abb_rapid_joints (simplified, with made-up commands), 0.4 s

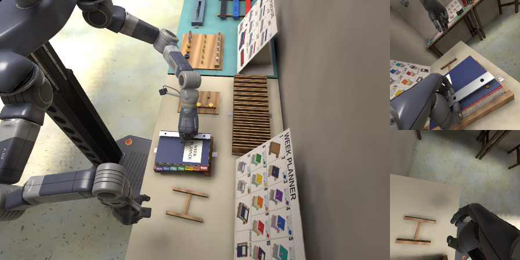R joints 73 74 -80 94 73 -102 128, 444 -365 186, 20 54 -82, -28 -77 -57, 29, tips 14 25 124, 23 68 126, 7 69 125, -10 40 66, -22 39 59. L joints 25 50 -76 81 71 -61 -36, 471 -37 91, 1 -6 -100, -18 98 -6, 8, tips 18 -30 107, 18 -62 108, 6 -44 67, -10 -41 59, -22 -40 54. Torso joints 628. Base. Camera 694 -528 956, -19 52 -84, 96 28 -5
T_ROB_R: MoveAbsJ [73.2,73.9,-80.0,93.9,72.7,-101.9,127.5], v10, fine, tool0;
T_ROB_R: g_MoveTo 29.0;
T_ROB_R: Set_thumb [14.5,24.6,124.1];
T_ROB_R: Set_index [23.4,68.4,125.6];
T_ROB_R: Set_middle [6.6,68.9,125.4];
T_ROB_R: Set_ring [-9.8,40.0,66.2];
T_ROB_R: Set_little [-21.6,39.1,59.2];
T_ROB_L: MoveAbsJ [25.2,50.1,-75.7,81.4,70.6,-61.0,-35.6], v10, fine, tool0;
T_ROB_L: g_MoveTo 8.2;
T_ROB_L: Set_thumb [17.5,-29.7,106.7];
T_ROB_L: Set_index [18.1,-62.2,108.1];
T_ROB_L: Set_middle [6.2,-43.5,66.5];
T_ROB_L: Set_ring [-10.2,-41.0,59.4];
T_ROB_L: Set_little [-21.6,-40.4,53.8];
Set_torso [627.6];
Set_base [0.0,0.0,0.0];

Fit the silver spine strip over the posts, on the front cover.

T_ROB_R: g_MoveTo 28.7;
T_ROB_R: Set_thumb [14.6,24.6,124.2];
T_ROB_R: Set_ring [-9.9,40.0,65.6];
T_ROB_R: Set_little [-21.4,39.0,59.2];
T_ROB_L: MoveAbsJ [27.4,50.2,-77.3,81.9,71.3,-61.4,-35.7], v40, fine, tool0;
T_ROB_L: g_MoveTo 4.2;
T_ROB_L: Set_thumb [17.4,-31.6,105.4];
T_ROB_L: Set_index [18.8,-58.1,106.1];
T_ROB_L: Set_middle [6.2,-43.5,66.4];
T_ROB_L: Set_ring [-10.4,-41.3,59.3];
T_ROB_L: Set_little [-21.1,-40.4,53.6];
Set_base [0.0,0.1,0.0];
